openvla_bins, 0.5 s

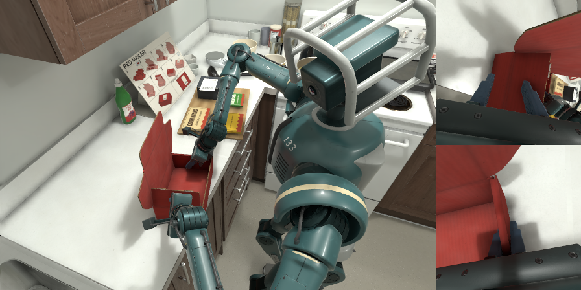R -112 75 1037, -51 59 63, 12 -68 73, 9. L -137 196 784, -38 11 92, 8 -98 16, 50. Base. Camera 788, -3 -73 -69

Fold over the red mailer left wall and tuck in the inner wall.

128 128 128 128 128 128 0 130 129 169 99 113 135 117 128 128 128
